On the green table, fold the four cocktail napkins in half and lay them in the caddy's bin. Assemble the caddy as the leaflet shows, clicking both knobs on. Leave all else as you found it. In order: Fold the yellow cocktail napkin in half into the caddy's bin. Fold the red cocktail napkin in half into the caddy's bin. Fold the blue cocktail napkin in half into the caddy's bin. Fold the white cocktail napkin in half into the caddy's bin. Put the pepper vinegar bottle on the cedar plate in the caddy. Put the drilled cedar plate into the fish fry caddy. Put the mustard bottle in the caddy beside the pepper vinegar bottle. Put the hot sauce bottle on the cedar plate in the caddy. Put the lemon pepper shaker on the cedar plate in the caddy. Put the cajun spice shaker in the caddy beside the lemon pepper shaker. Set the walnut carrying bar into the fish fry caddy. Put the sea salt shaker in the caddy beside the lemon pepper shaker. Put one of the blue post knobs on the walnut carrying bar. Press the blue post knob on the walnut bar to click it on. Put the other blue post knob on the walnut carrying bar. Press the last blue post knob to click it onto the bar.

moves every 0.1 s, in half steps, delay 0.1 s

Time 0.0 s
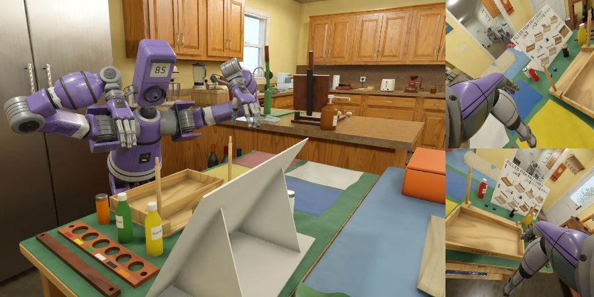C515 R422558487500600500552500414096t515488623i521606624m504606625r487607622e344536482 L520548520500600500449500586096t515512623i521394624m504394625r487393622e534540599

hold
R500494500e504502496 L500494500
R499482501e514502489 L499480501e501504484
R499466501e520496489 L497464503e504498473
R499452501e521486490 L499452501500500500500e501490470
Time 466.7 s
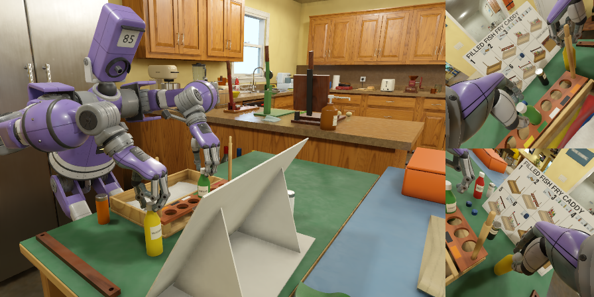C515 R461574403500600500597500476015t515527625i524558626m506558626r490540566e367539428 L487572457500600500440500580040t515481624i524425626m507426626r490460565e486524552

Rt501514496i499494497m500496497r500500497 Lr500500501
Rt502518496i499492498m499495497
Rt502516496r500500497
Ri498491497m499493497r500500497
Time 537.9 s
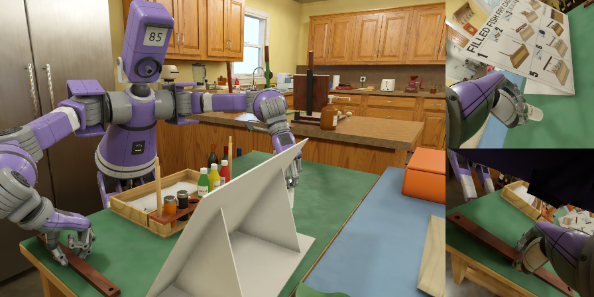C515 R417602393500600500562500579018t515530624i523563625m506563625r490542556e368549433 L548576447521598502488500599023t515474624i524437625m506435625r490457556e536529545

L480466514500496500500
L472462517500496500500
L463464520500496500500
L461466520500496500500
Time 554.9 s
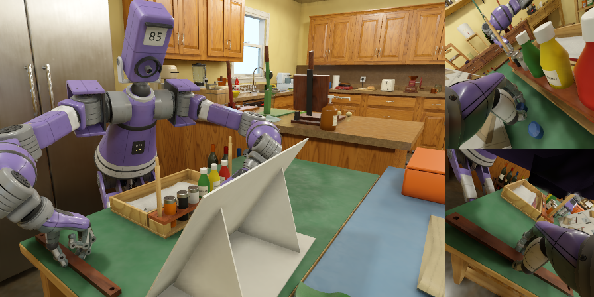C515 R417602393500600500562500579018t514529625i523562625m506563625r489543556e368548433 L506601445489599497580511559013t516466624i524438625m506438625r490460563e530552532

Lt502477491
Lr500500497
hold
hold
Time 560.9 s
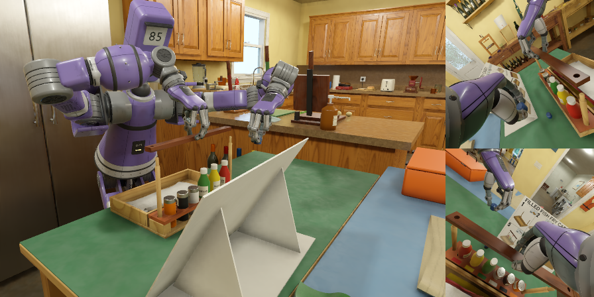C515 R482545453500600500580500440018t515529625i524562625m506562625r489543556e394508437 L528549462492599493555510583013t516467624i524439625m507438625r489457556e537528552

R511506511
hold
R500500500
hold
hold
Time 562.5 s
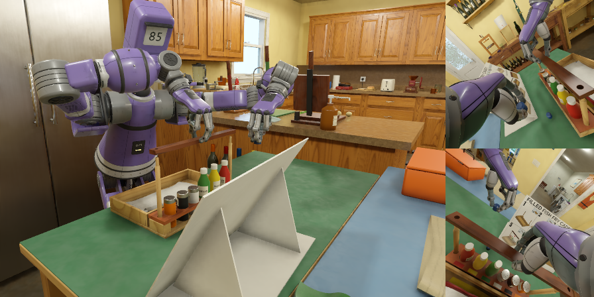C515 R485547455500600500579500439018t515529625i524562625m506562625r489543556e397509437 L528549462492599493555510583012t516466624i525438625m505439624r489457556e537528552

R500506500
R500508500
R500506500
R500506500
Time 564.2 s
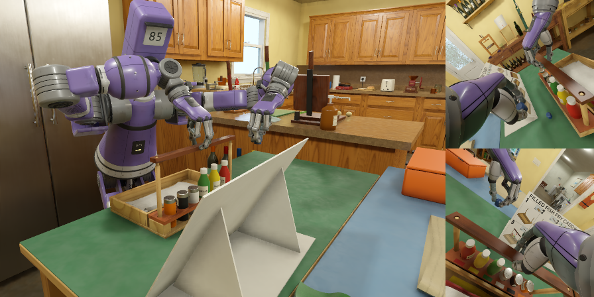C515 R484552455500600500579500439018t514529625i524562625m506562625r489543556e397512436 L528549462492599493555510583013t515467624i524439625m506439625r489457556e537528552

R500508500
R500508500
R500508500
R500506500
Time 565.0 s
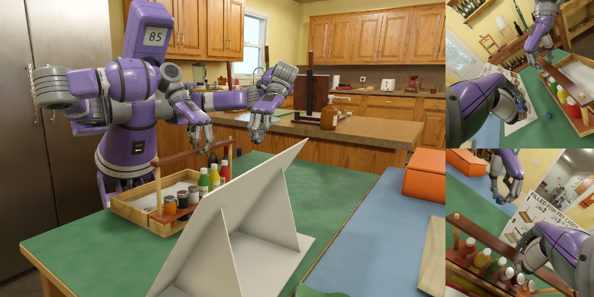C515 R484555455500600500579500439018t514529625i523562625m506563625r489543556e397512436 L528549462492599493555510583013t515467624i524439625m506438625r489457556e537528552

R500500500
hold
Lt503477491m500512495
hold
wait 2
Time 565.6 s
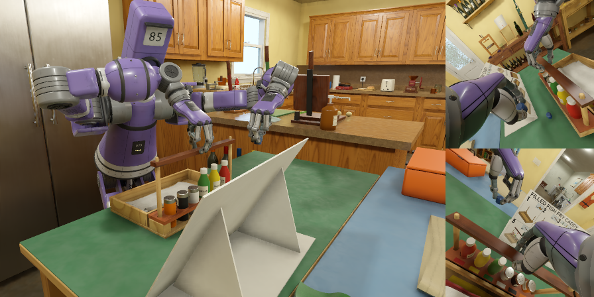C515 R484555455500600500579500439018t514529625i524562625m506563625r489543556e397512436 L528549462492599493555510583013t515467624i524439625m506438625r489457556e537528552

Rt502524492i499489496m500489496
Rt501511497i499495498m500495498
Rt500499500i500501500m499500500
R500502500t500499500m500501500
Rt500498500i500501500m500502500
Rt500498500i500502500m500502500
Rt500497500i500504500m500504500
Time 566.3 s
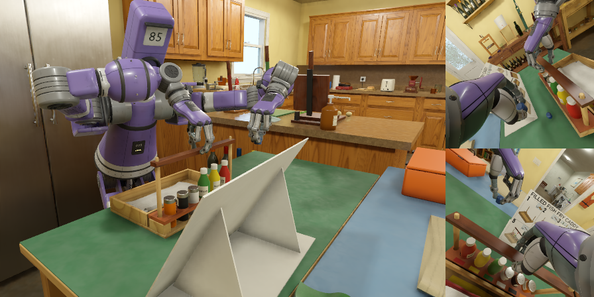C515 R484555455500600500579500439024t514526625i524565625m506565626r489543556e397512436 L528549462492599493555510583013t515467624i524439625m506438625r489457556e537528552

Rt500493499i500510500m500508499r500498504
Rt501494500i500507501m500507500r500499505
Ri500504500r501499505
Rt501499500i500501500m501502500r501499506
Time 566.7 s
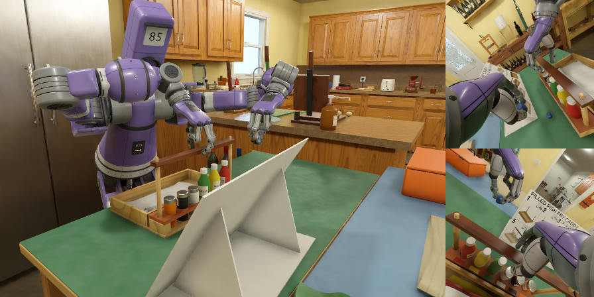C515 R484555455500600500579500439038t515520625i524573626m506573625r490542561e397512436 L528549462492599493555510583013t515467624i524439625m506438625r489457556e537528552

hold
Rr500499504
hold
hold
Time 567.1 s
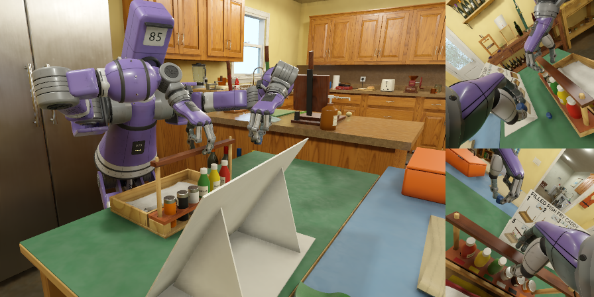C515 R484555455500600500579500439038t515520624i524573625m507573625r490540566e397512436 L528549462492599493555510583013t515467624i524439625m506438625r489457556e537528552

R499482501
R497464500
R497460500501498499500
R493468499501496499500 Lt504478492m499514494
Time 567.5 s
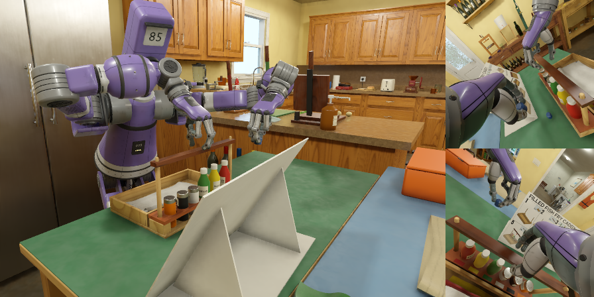C515 R484550455500600500579500439038t515520624i524573625m507573625r490540566e396510437 L528549462492599493555510583012t515466624i524439625m506438625r489457556e537528552

R483478497500492500500
R470484493500488500500
R452488489500486500500
R432490484500484500500 L499500499t500478491m500511494
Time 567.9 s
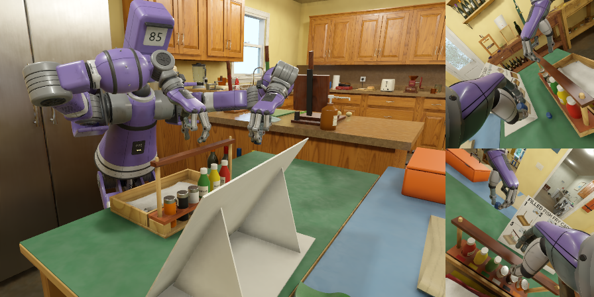C515 R478546454501600500584500445038t515520624i524573625m507574625r490540566e389510435 L528549462492599493555510583012t518466624i524439625m505440625r489457556e537528552

R412494475500482500500e400516491 L491496492500498500500
R404494467500480500500e385522497 L484494482501496499500
R402498457501478501500e384530504 L479492476501494499500
R409502453501476501500e394536511 L476494473501494499500
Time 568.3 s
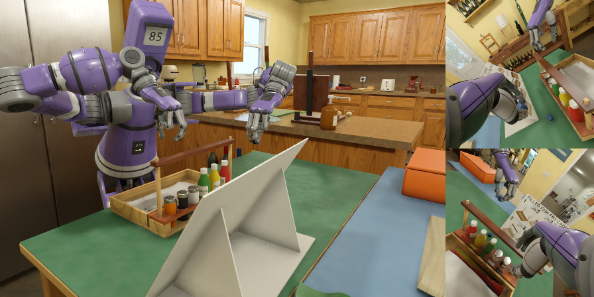C515 R459545447501600500591499458038t515520624i524573625m507574625r490540566e367515435 L525548459493600494553509584011t518466624i524439625m505439625r489457556e537527550

R411506448501474501500e398540518 L474492472500492500500
R411508445500474500500e401536526 L471490469500492500500t499479492
R408514443499474501500 L466490466503490500500
R408516443499474501500 L462490462503490500500
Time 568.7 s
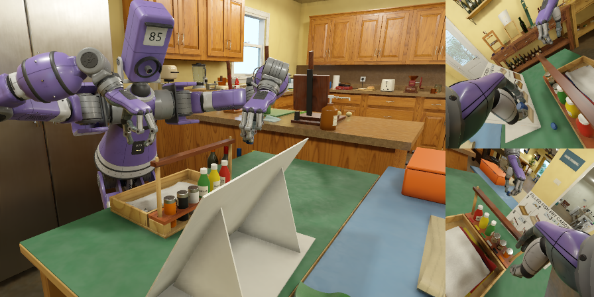C515 R440546436501600500597499475038t515520624i524573625m507574625r490540566e346523440 L519546453493600494548508588011t518466624i524439625m505439625r489457556e536525544

R412518447501476501500 L457490461501488499500
R415520447501476501500 L452490458501488499500
R420520450500478500500 L443492455503486500500t499479492i497511496
R428520454499480501500 L440494455503486500500e481476462
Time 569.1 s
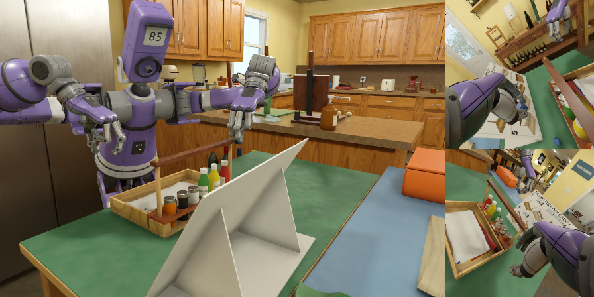C515 R423550426501600501600499492038t515520624i524573625m507574625r490540566e333529447 L509544445494600496540506592012t517466624i524439625m505439625r489457556e533523537

R435522455499482501500 L435494455501484499500
R445522457499484501500 L432496458501484499500t499477491i498512496m501513494
R453522456500488500500 L428500460500484500500t498479492i498511496m501513495
R463520461500490500500 L429500461499484501500
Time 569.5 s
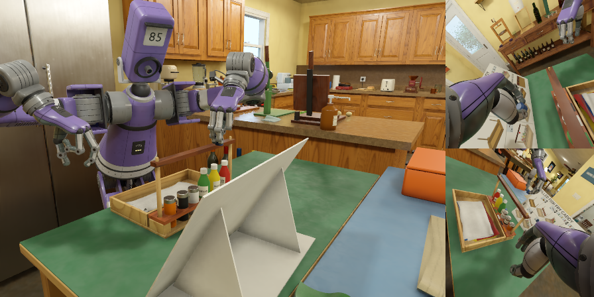C515 R411555417501600500600499503038t515520624i524573625m507574625r490540566e329531450 L495543436495600497529505596012t517466624i524439625m506438625r489457556e528518528

R467520465500490503500 L428500465499484501500
R471520469500492503500 L429500469500484500500e469474461
R476518470500492500500 L430500471500484500500
R477516475500494500500 L435498475499486499500
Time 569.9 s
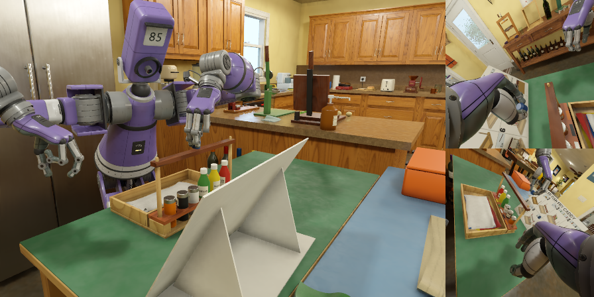C515 R405559410500600501600500509038t515520624i524573625m507574625r490540566e328532450 L481543429495600496518505598012t516466624i524439625m506438625r489457556e522513520

R486510483499496501500 L442500479499488499500
L449500483500490500500
L456504488500492500500
R500500500500500500500 L458506492499494501500
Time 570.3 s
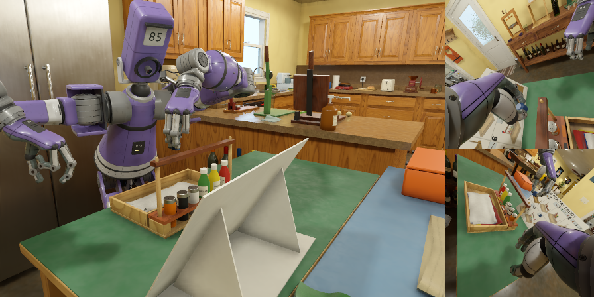C515 R403560408500600500599500511038t515520624i524573625m507574625r490540566e329533450 L470544425496600496510505599012t515466624i524440625m506438625r489457556e516511513

R500500500 L460508495499494501500e483490486
L465508499500496500500e484486490
L469508500500496500500e486492489
L473508502500496500500
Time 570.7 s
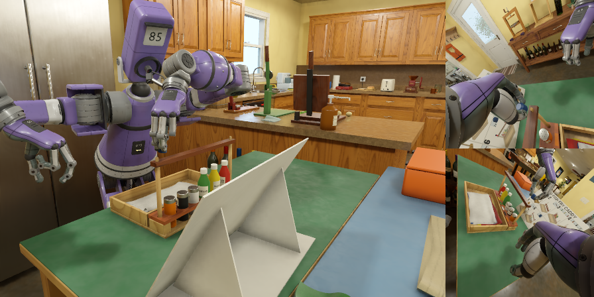C515 R403560408500600500599500511038t515520624i524573625m507574625r490540566e329533450 L462545425495600495507505600012t515466624i524440625m506438625r489457556e512509511

L483506500
hold
L500500500t500478492i498509497m499514493
hold
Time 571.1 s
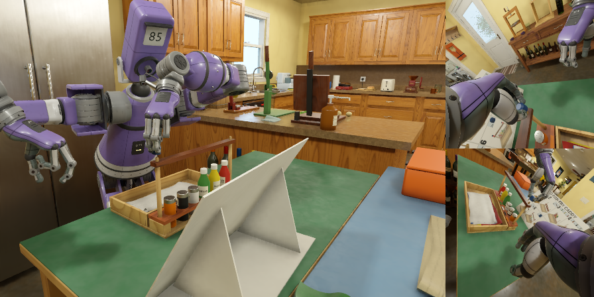C515 R403560408500600500599500511038t515520624i524573625m507574625r490540566e329533450 L460546425495600495506505600012t515466624i524440625m506438625r489457556e512509510

hold
hold
hold
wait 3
L497504500500500492500
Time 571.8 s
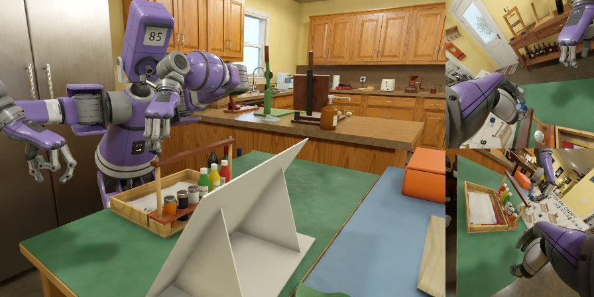C515 R403560408500600500599500511038t515520624i524573625m507574625r490540566e329533450 L460546425495600495506505600012t515467624i524440625m505438625r489457556e512509510

L497506500498500484500
L494508500498500487500
L497508500
L500508500
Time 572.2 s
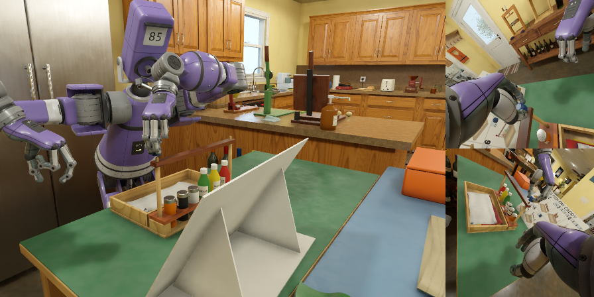C515 R403560408500600500599500511038t515520624i524573625m507574625r490540566e329533450 L459547425503600494506506600012t515467624i524440625m505438625r489457556e510508509

L503506500
L501506501
L500506500
L500504500
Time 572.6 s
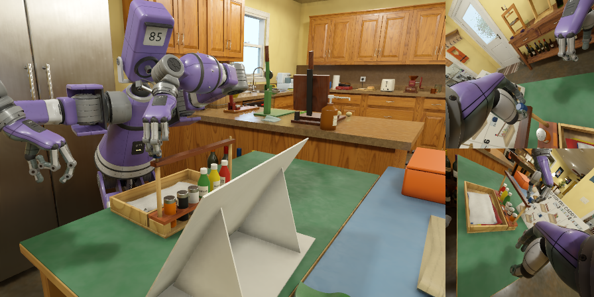C515 R403560408500600500599500511038t515520624i524573625m507574625r490540566e329533450 L460549425503600494506506600012t515467624i524440625m505438625r489457556e510508509

L500504500
L500506500
hold
L500504500
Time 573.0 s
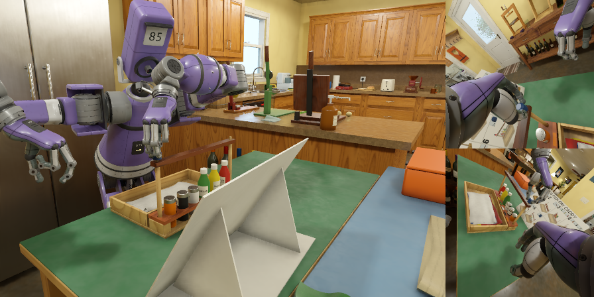C515 R403560408500600500599500511038t515520624i524573625m507574625r490540566e329533450 L460550425503600494506506600012t515467624i524440625m505438625r489457556e510509508

L500504500
L500506500
L500506500
L500506500
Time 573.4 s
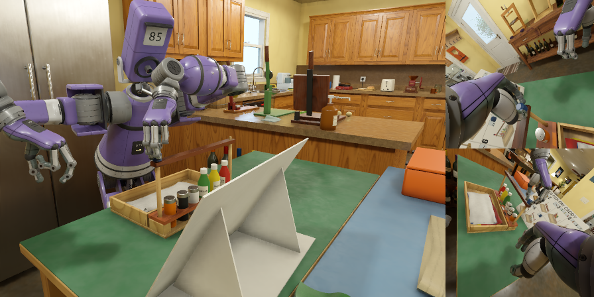C515 R403560408500600500599500511038t515520624i524573625m507574625r490540566e329533450 L460551425503600494506506600012t515467624i524440625m505438625r489457556e510509508

hold
R500500500 L500506500t500475490i498511496m500515493
Lt501472488i498513495m500517492
Lt501468486i497514495m500518491
L500500500
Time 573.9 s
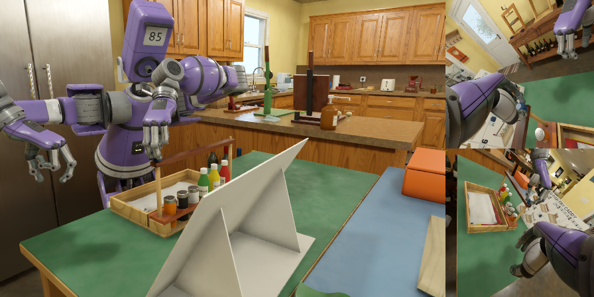C515 R403560408500600500599500511038t515520624i524573625m507574625r490540566e329533450 L460551425503600494506506600011t515466624i524440624m504439624r489457556e511509508

hold
Li497514494m502518491
hold
hold
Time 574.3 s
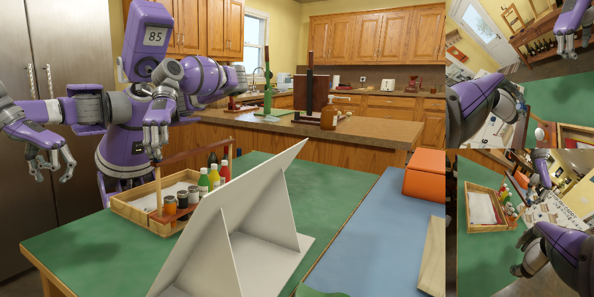C515 R403560408500600500599500511038t515520624i524573625m507574625r490540566e329533450 L460551425503600494506506600011t515466624i523440625m504439625r489457556e510509508

hold
L500504500t500476490i498510496m501515493
L500510500t500478492i499509497m501514494
L500514500t500477490i499510496m501515493
L500516500t501473489i498512496m500516493
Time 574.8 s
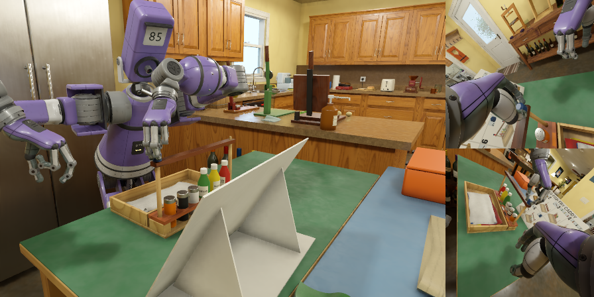C515 R403560408500600500599500511038t515520624i524573625m507574625r490540566e329532450 L460551425503600494506506600012t515467624i524440624m505438625r489457556e511510508

L500518500t501470486i497513495m500518491
Lt502468485i497513495
L500518500
L500518500
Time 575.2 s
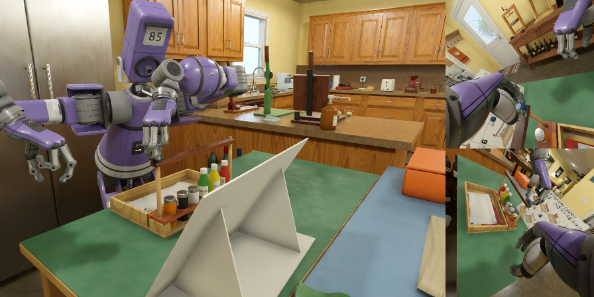C515 R403560408500600500599500511038t515520624i524573625m507574625r490540566e329533450 L460551425503600493506507600012t514466624i524441624m508437625r489457556e511510508

L501520501
Lt505469486
L503518500
L501516499t508468485m496518492
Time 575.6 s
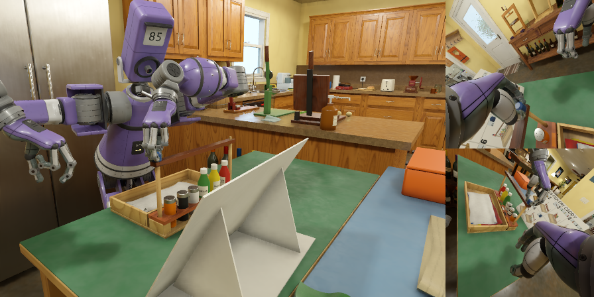C515 R403560408500600500599500511038t515520624i524573625m507574625r490540566e329533450 L460552425503600493506506600011t511465623i524441624m509437625r489457556e511510508

hold
hold
L501506499t506476491i498510497m500514495
L501510499t502492498i499503499m501505499
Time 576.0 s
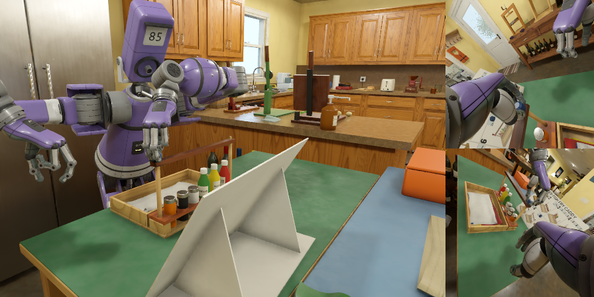C515 R403560408500600500599500511038t515520624i524573625m507574625r490540566e329533450 L460552425503600494506506600010t511464623i524441624m505437625r489457556e511510508

L501512499t500501500i500500499m501500500
Lt499501500i500499500m500498500
L501512499t499502500i500499500m500498500
Lt500503500i500498500m500497500
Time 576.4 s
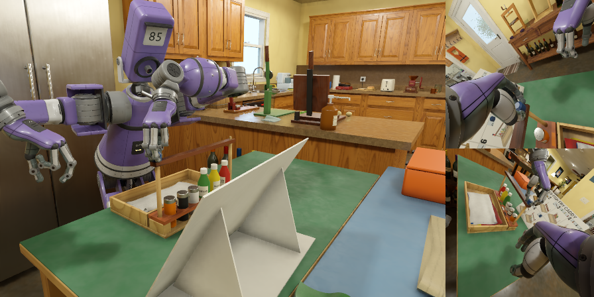C515 R403560408500600500599500511038t515520624i524573625m507574625r490540566e329533450 L460552425503600494506506600013t512466623i525439624m506436625r489457556e511510508

Lt500508500i500494500m501494500r500501502
Lt502513501i500489500m500490500r500501505
Lt503515502i499490501m500489501r501503506
Lt504516502i499496501m500494501r501502506
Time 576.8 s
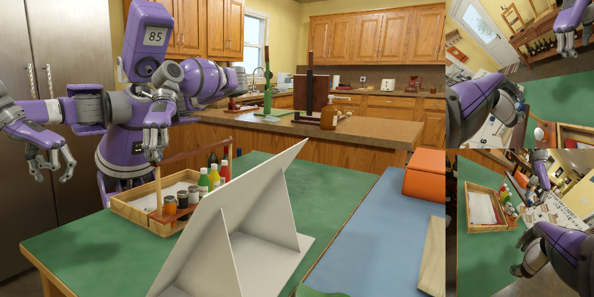C515 R403560408500600500599500511038t515520624i524573625m507574625r490540566e329533450 L460552425503600494506506600024t513469622i525431624m507428625r489458559e511510508

Rt503501500i500503500 Lt504516503m500501501r501501505
Rt526514498i501516500m500510502r500499505 Lt503515502m500504500r500500504
Rt547535487i503546491m500532503r499506530 Lt503513502
Rt549554470i502555481m498564489r495544553
